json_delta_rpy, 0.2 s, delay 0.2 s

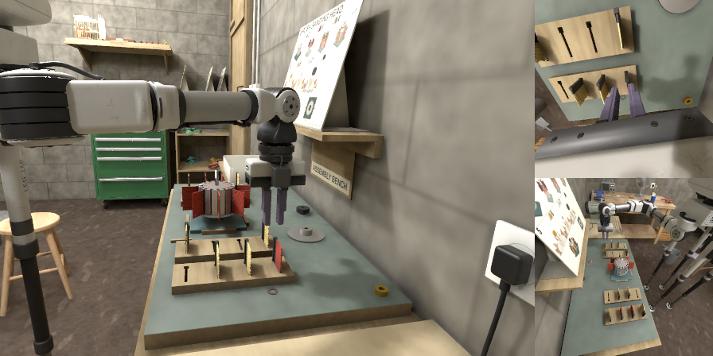R 751 -159 142, 0 0 -100, 99 13 0, 17. Base. Camera 632 -762 377, 17 96 -24, 99 -16 3

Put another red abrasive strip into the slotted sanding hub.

{"arm": {"position": {"x": -0.2, "y": -1.8, "z": -1.3}, "rotation": {"roll": 0.3, "pitch": 0.1, "yaw": -0.4}}}
